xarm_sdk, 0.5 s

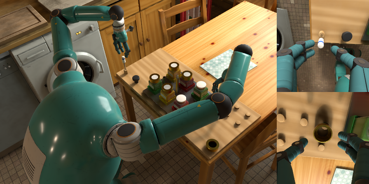R 631 -208 828, -23 5 -97, -22 97 10, 65, tips 0 -41 146, 12 40 147, -12 40 147. L 422 304 909, -1 1 -100, 0 -100 -1, 34, tips 0 26 145, 12 -25 147, -12 -25 147. Base. Camera -91 -668 1747, 35 60 -73, 79 -60 -11
right.set_servo_cartesian([630.6, -208.0, 828.2, 174.2, -12.2, -165.9])
right.set_gripper_position(435)
right.move_thumb(0.0, -41.5, 145.9)
right.move_index(11.5, 39.9, 146.8)
right.move_middle(-11.5, 40.4, 146.5)
left.set_servo_cartesian([422.4, 303.7, 909.2, -179.6, 0.5, -0.1])
left.set_gripper_position(230)
left.move_thumb(0.0, 25.9, 145.3)
left.move_index(11.5, -25.2, 146.9)
left.move_middle(-11.5, -25.2, 147.0)
base.move(0.0, 0.0, 0.0)

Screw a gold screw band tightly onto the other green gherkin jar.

right.set_servo_cartesian([627.6, -209.0, 809.4, 175.3, -13.4, -172.3])
right.set_gripper_position(439)
right.move_thumb(0.0, -41.8, 145.9)
right.move_index(11.5, 40.3, 146.9)
right.move_middle(-11.5, 40.8, 146.5)
left.set_servo_cartesian([422.0, 303.7, 909.0, -179.6, 0.5, -0.1])
left.move_thumb(0.0, 26.2, 145.4)
left.move_index(11.5, -25.1, 147.0)
left.move_middle(-11.5, -25.1, 147.1)
base.move(-0.2, 0.1, 0.0)
